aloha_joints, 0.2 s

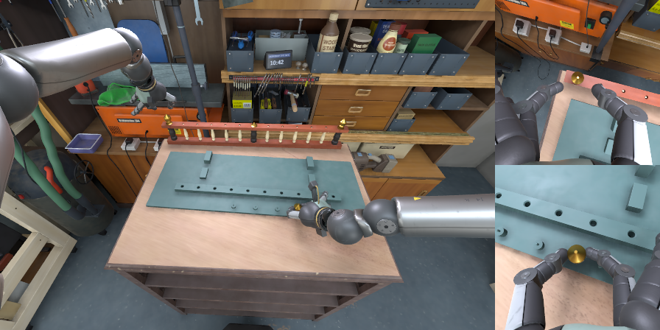R joints 84 53 -124 126 -13 -49 -163, 513 -148 33, 64 24 -73, 36 -93 0, 22, tips 0 -22 145, 23 101 130, 0 18 146, -23 101 130. L joints 105 27 -124 50 -52 8 -139, 823 364 202, 49 11 -86, 20 -98 -1, 40, tips 0 30 145, 23 -103 129, 0 -28 146, -23 -99 133. Torso joints 886. Base. Head 3 48. Camera 135 4 651, 67 3 -74, 5 -100 0
[1.833, 0.475, -2.165, 0.878, -0.914, 0.139, -2.420, 0.32, 0.000, 0.030, 0.145, 0.023, -0.103, 0.129, 0.000, -0.028, 0.146, -0.023, -0.099, 0.133, 1.467, 0.928, -2.171, 2.202, -0.219, -0.858, -2.849, 0.17, 0.000, -0.022, 0.145, 0.023, 0.101, 0.130, 0.000, 0.018, 0.146, -0.023, 0.101, 0.130, 0.886, 0.000, 0.000, 0.000, 0.050, 0.832]

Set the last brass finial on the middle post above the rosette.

[1.834, 0.476, -2.165, 0.879, -0.914, 0.138, -2.420, 0.32, 0.000, 0.030, 0.145, 0.023, -0.103, 0.129, 0.000, -0.028, 0.146, -0.023, -0.102, 0.129, 1.466, 0.928, -2.171, 2.202, -0.219, -0.858, -2.849, 0.05, 0.000, -0.006, 0.139, 0.023, 0.095, 0.135, 0.000, -0.003, 0.137, -0.023, 0.095, 0.135, 0.886, 0.000, 0.000, 0.000, 0.050, 0.832]
